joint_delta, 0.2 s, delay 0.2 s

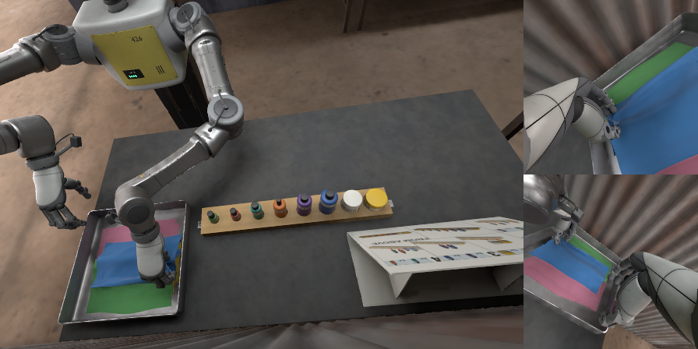R joints 95 55 -78 98 -112 72 -111, 668 -108 148, 4 0 -100, 100 -1 4, 69, tips 12 8 134, 25 93 135, 7 93 135, -11 94 132. L joints 73 30 -61 72 50 -74 55, 826 98 38, -7 0 -100, -100 1 7, 27, tips 15 -29 134, 25 -71 136, 7 -73 135, -11 -73 132. Torso joints 631. Base. Camera 983 454 759, -50 -7 -86, 8 99 -12

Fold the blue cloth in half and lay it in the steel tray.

R500500500500500500500501t500500499i500499500m500500500r500499500 L500500500500500500500485t501493500i500510500m500509500r500510500 B500500500
